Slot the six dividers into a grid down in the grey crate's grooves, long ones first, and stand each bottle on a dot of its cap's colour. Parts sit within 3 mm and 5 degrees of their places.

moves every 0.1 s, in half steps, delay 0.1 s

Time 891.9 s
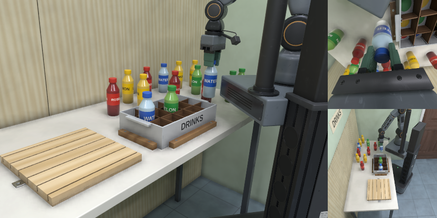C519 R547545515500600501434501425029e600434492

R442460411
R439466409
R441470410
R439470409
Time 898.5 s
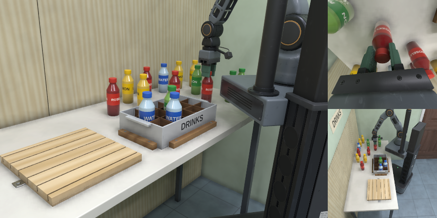C519 R553565555500600500435500424030e584445519

R500498500
R500488500
R499474496
R492454477
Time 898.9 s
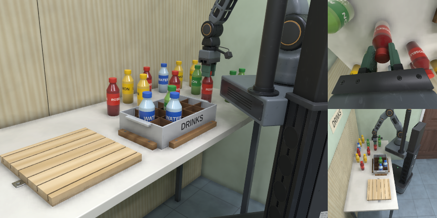C519 R553565555500600500435500424028e584444518

R484440454
R473440429
R466452410
R461462402
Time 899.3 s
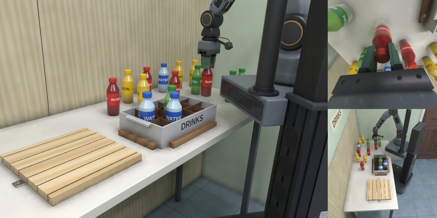C519 R550554546500600501434501424028e589439508

R461468399
R461470399
R462470398
R461470396
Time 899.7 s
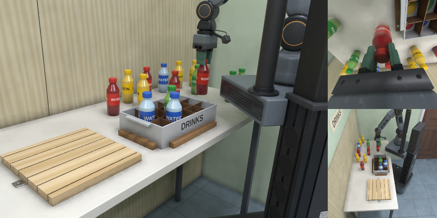C519 R542547525500600501434501424028e593435496

R459472398
R458474396
R459474398
R461474396
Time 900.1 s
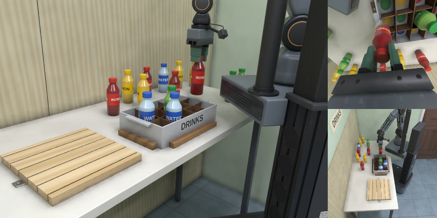C519 R533541503500600501434501424028e596434490

R461474396
R461474399
R462476406
R471486430
